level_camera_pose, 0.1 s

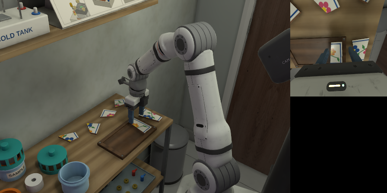R -3 779 999, 0 100 0, 56 0 83, 65. Camera 1643, 3 56 83, 100 -5 0
R499695500500600500556500583065

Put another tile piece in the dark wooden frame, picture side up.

R493693514500600500524500597065
